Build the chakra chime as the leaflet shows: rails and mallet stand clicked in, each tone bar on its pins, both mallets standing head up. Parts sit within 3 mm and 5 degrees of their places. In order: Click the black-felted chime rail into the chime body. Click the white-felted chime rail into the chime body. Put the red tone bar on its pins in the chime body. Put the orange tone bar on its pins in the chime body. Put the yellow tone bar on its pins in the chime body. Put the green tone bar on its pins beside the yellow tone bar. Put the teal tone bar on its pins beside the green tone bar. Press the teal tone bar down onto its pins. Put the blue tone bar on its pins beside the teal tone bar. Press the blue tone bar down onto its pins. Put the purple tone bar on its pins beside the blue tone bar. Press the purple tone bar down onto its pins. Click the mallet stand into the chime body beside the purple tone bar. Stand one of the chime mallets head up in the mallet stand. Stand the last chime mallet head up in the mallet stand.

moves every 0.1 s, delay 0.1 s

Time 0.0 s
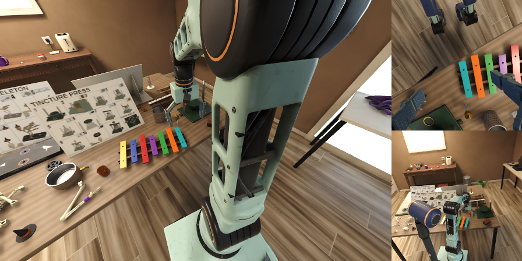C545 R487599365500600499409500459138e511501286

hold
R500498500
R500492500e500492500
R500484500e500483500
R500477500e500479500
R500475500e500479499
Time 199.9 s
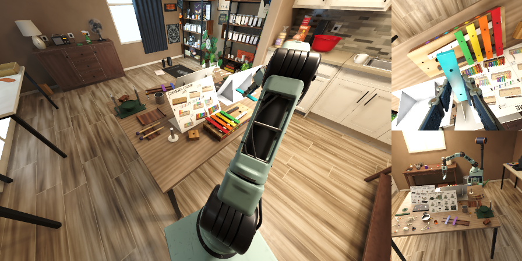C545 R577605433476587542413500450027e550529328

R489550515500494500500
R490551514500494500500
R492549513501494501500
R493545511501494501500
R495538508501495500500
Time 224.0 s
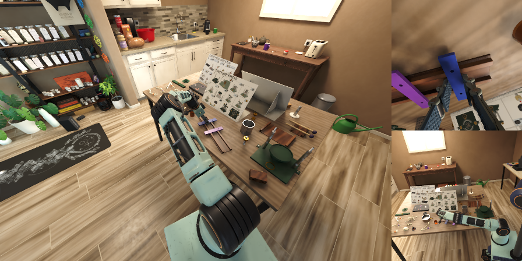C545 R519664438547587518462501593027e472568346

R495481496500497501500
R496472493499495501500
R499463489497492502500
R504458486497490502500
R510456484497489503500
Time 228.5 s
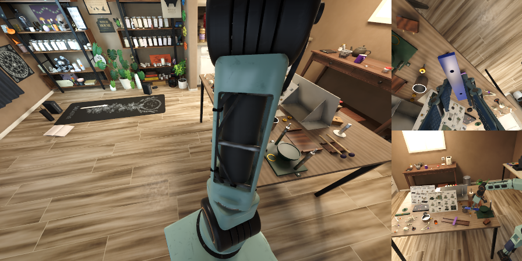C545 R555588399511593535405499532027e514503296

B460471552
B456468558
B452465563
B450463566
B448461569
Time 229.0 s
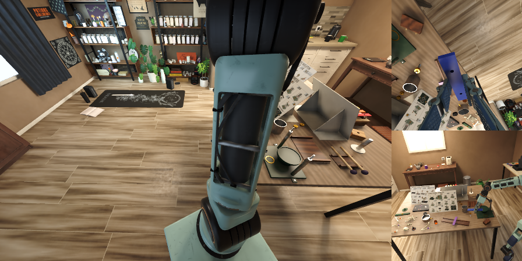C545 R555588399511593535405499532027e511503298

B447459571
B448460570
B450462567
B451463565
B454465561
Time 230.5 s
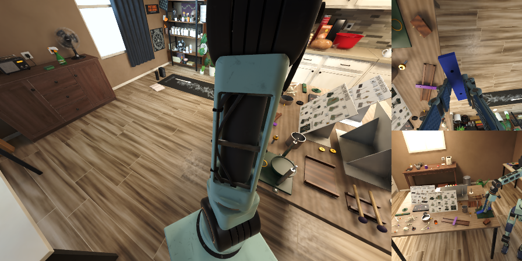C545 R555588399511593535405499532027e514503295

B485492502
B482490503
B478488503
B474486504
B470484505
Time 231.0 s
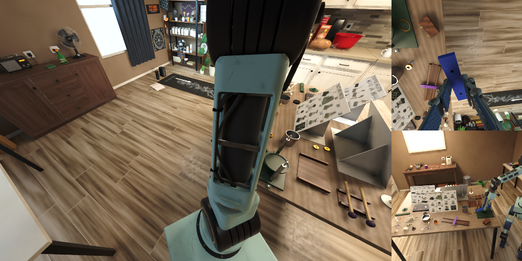C545 R555588399511593535405499532027e512503296

B468482505
B465480505
B461478506
B458476507
B455475507
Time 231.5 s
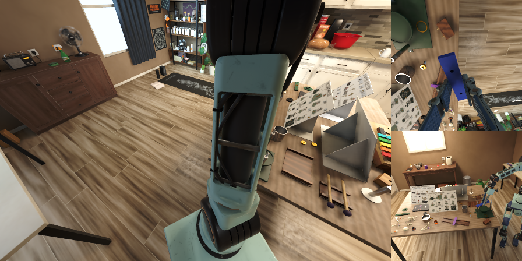C545 R555588399511593535405499532027e511503297

B452473508
B450472508
B447470508
B445469508
B444469509
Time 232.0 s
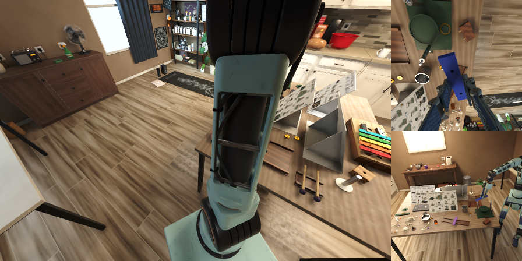C545 R555588399511593535405499532027e513503296

B441467510
B440466510
B439465509
B438465509
B437465510
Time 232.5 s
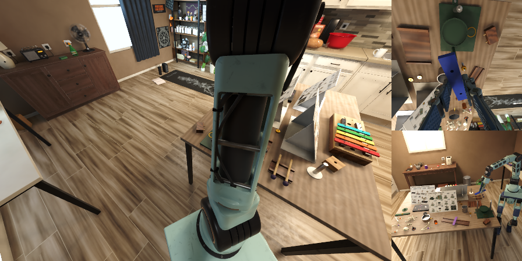C545 R555588399511593535405499532027e510503298

B436464511
B435464510
B435463510
B435463510
B436464510
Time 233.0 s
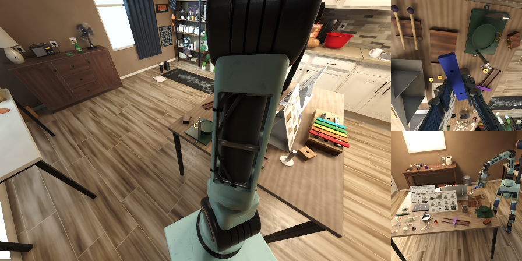C545 R555588399511593535405499532027e510503298

B436465510
B437465510
B439465510
B439465510
R500500500 B440466509
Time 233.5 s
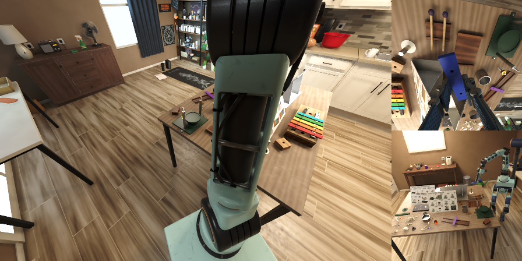C545 R555588399511593535405499532027e510503298

B442468509
B445469509
B446470509
B448471508
B451472507
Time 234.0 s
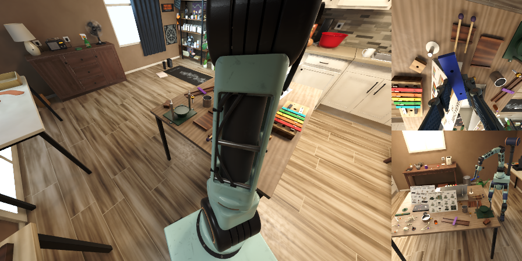C545 R555588399511593535405499532027e511503298

B454474507
B456476507
B460478507
B463479506
B466481505
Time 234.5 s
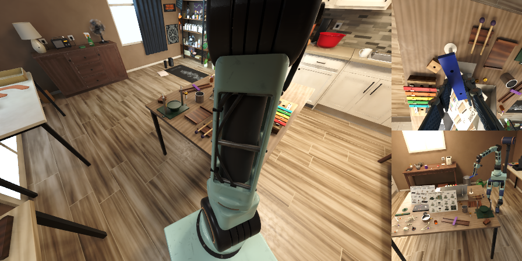C545 R555588399511593535405499532027e511503297

B469483504
B473485504
B477487504
B480489503
B484491503
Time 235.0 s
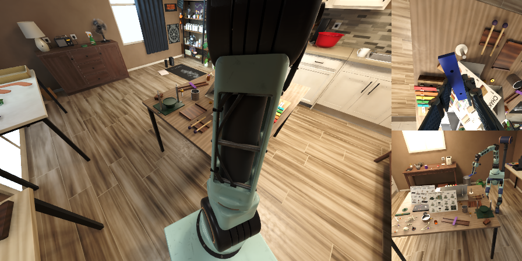C545 R555588399511593535405499532027e512503296

B488493502
B492496501
B496498501
hold
hold
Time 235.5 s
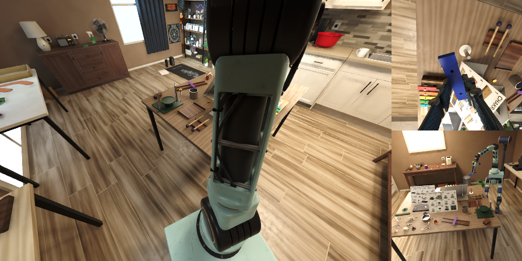C545 R555588399511593535405499532027e513503296

hold
hold
hold
B499498501
B497494503
B494489506
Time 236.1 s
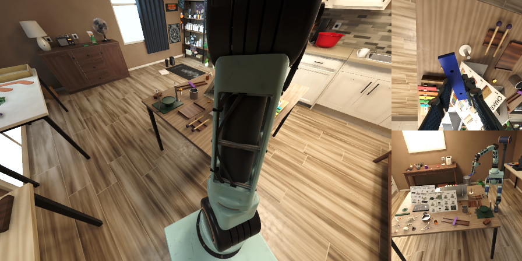C545 R555588399511593535405499532027e513503295

B491485508
B489482509
B487478511
B485474513
B484471515
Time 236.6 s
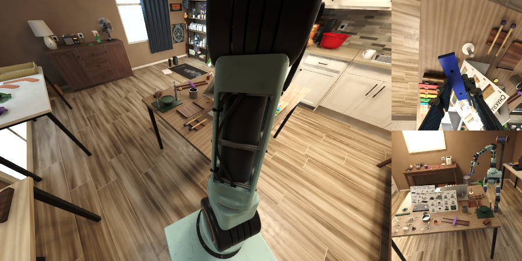C545 R555588399511593535405499532027e513503295

B483469516
B481467518
B480465519
B479463519
B478462519
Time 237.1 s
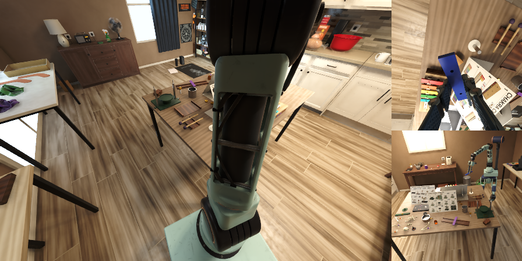C545 R555588399511593535405499532027e513503295

B478462520
B479462520
B479463519
B480464519
B481466518
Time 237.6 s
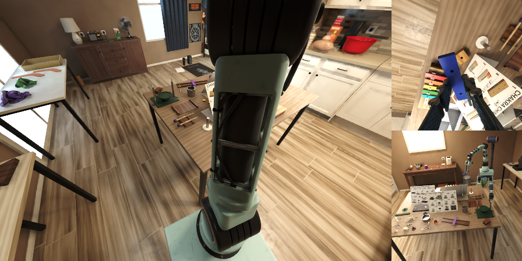C545 R555588399511593535405499532027e511503296

B482469517
B483471515
B485473514
B487476512
B488480510
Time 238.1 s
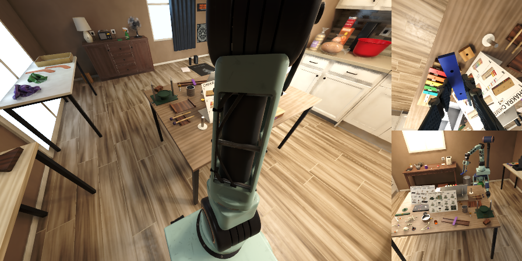C545 R555588399511593535405499532027e513503295

B490484508
B493488506
B496493504
B498497502
B500497501
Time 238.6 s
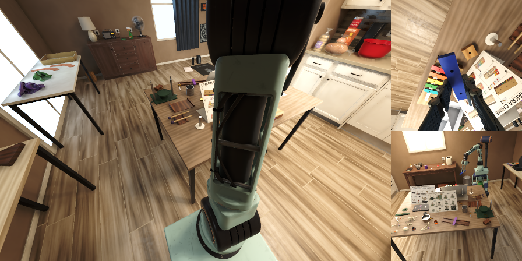C545 R555588399511593535405499532027e513503295

B502494501
B504488502
B506482504
B507477505
B508473505
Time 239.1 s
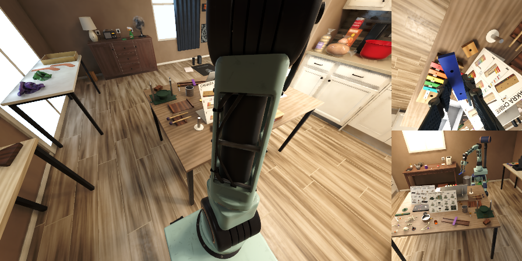C545 R555588399511593535405499532027e513503295

B509470505
B510468506
B511466507
B512465507
B511465506
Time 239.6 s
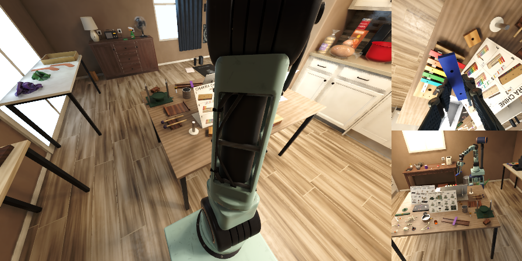C545 R555588399511593535405499532027e513503295

B511465506
B510467506
B510470506
B509473505
B507476505
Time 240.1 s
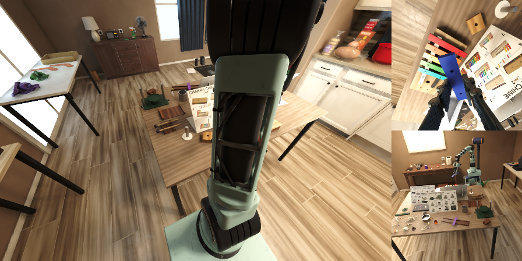C545 R555588399511593535405499532027e512503294

B505481504
B504487502
B503492501
hold
hold
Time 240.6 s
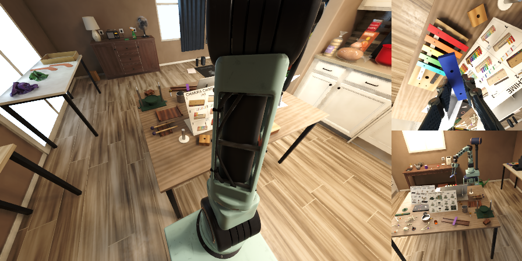C545 R555588399511593535405499532027e513503295

hold
hold
hold
R504504501500498500500
R510509503500496500500
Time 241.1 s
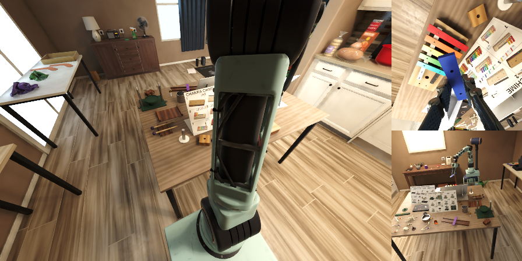C545 R555588399511593535405499531027e513503296

R517515506501493501500
R524521509501491501500
R531527511502488500500
R535532512502486500500
R537533512502486500500
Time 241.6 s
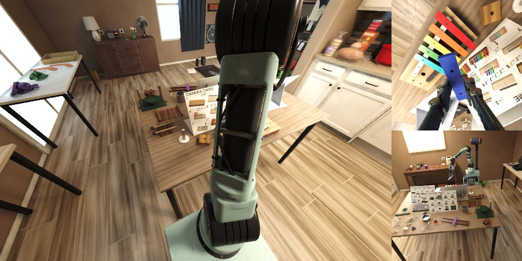C545 R567599403503593538401498515027e517506305

R536533512503486500500
R535534512503486500500
R535535512504486500500
R535535512504485500500
R534535511504485500500
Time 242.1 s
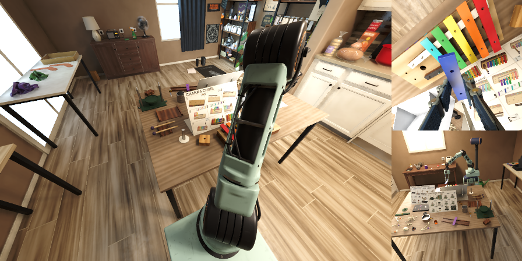C545 R587619410492591541401496488027e535518322

R532537511504486500500
R530538511505487500500
R526535509505488499500
R520530506504490499500
R513522504503493499500
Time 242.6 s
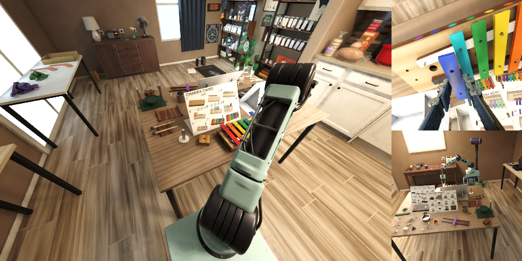C545 R603638415480588544407498463027e556536331

R507515503502496500500
R502507502501498500500
hold
hold
hold
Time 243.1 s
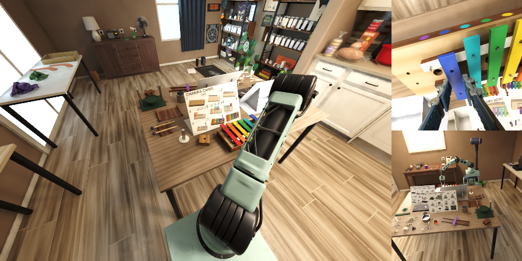C545 R606644416478587545410499457027e563544333

R500501499
R500503498
R500506498500501500500
R500508499
R500509500
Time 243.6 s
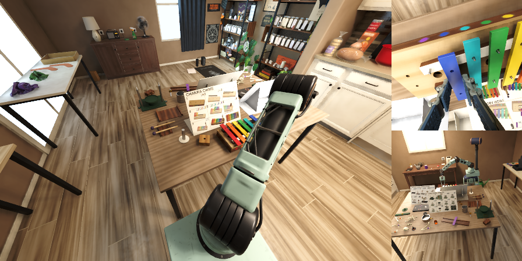C545 R606646416478587545409499458027e563544333

R500509500
R500507500
R500504500
R500502500
hold
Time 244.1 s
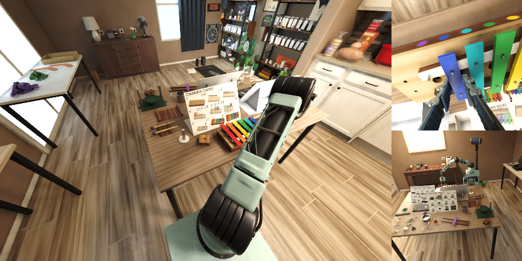C545 R606650416478587545409499458027e564546333

hold
R500500500500500500510
R500500500500500500507
hold
hold
R500499500
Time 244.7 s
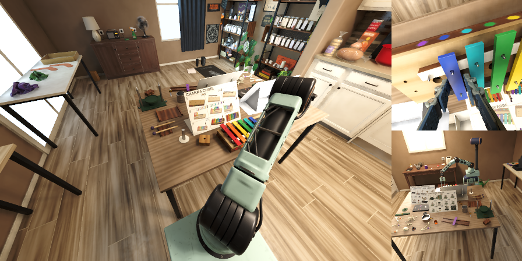C545 R606650416478587545409499458034e564546333

R499496499
R498491499
R492486497499499500500e490489499
R485482493499497500500e486483497
R473481489499495500500
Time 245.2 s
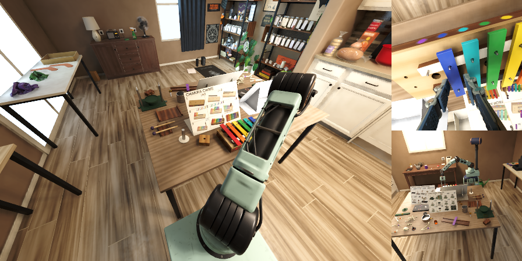C545 R604645415479587545409500458036e561543332

R461482484499494500500
R458486483499493499500
R455491482498492499500
R453493481498492500500
R453494480499492500500
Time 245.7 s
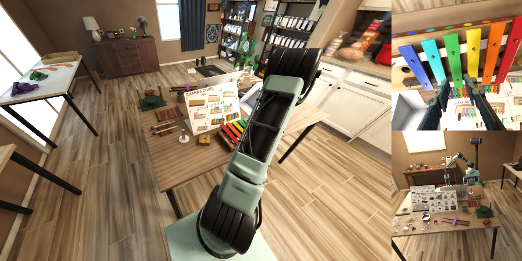C545 R580637405474588540416500445034e548525325

R454496480499492500500
R453497481498492500500
R453497481498493500500
R452497480499492500500
R454497480499492500500
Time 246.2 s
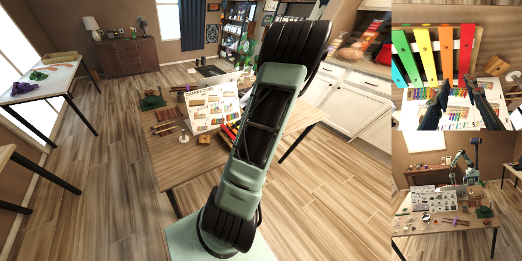C545 R554635394470589535425501434034e538514315

R453497481499492500500
R453497481499492500500
R454498481499492500500
R459498483499493501500
R465498485499495501500
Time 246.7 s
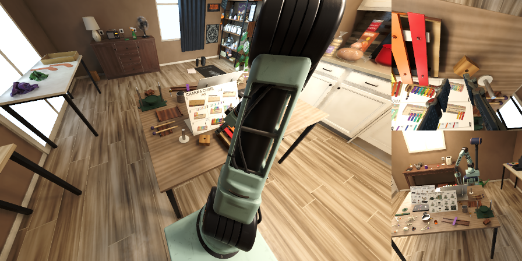C545 R529633384466589530435500424034e529508307

R476499490499496500500
R484499494
R492500497500498501500
R498500499500499501500
hold
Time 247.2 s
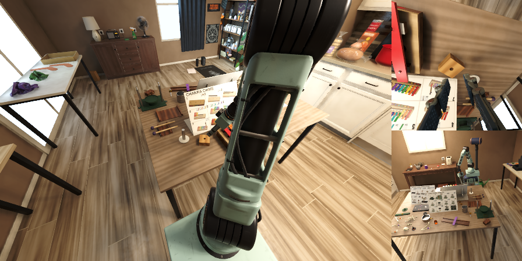C545 R521633381464589528438500421034e526506304

hold
hold
B499504503
B497510508
B495516513
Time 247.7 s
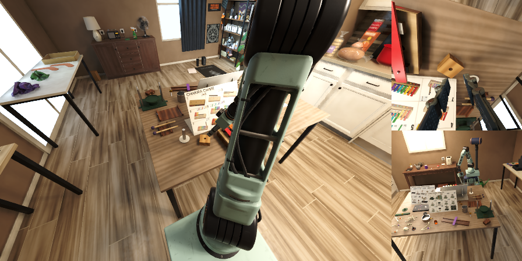C545 R521633381464589527438499421034e527506305

B493522518
B492526522
B491530525
B490533527
B490534527
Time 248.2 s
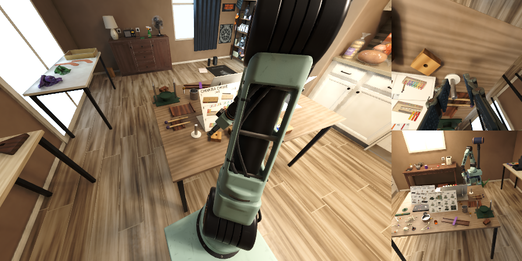C545 R521633381464589527438499421034e526506304

B490532527
B490531526
B491528523
B493524519
B495518516
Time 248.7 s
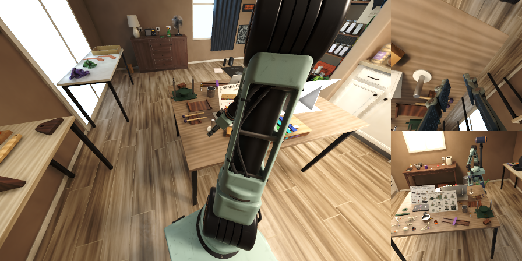C545 R521633381464589528438500421034e528506305

B497512511
B498506505
B501503501
B505505499
B509511498
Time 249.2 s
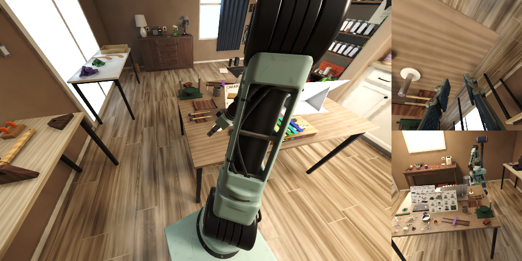C545 R521633381464589528438500421034e526506304

B512518497
B516523497
B519527496
B522529496
B524532496
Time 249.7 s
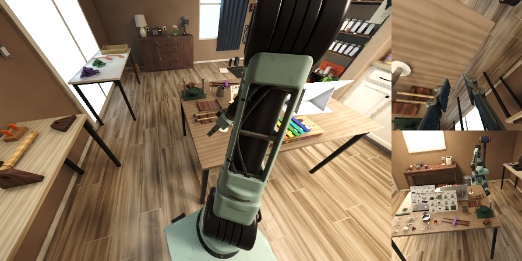C545 R521633381464589528438499421034e526506304

B526534495
B526535495
B526536495
B526535495
B525533495
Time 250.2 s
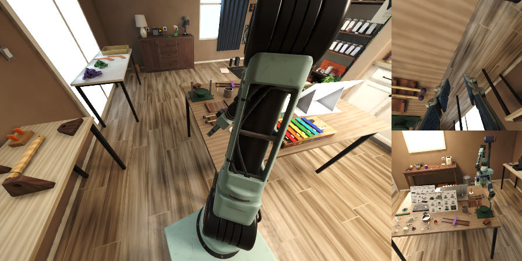C545 R521633381464589528438500421034e527506305

B523530496
B520527496
B516523496
B513519497
B510514498
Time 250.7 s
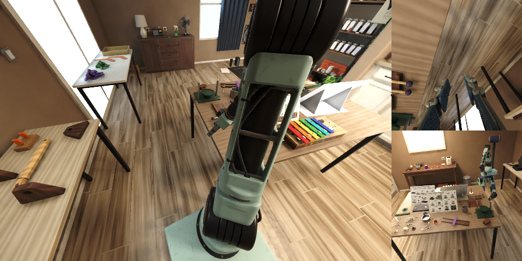C545 R521633381464589528438500421034e528506304

B507508499
B503503499
B504502497
B509505492
B516508486
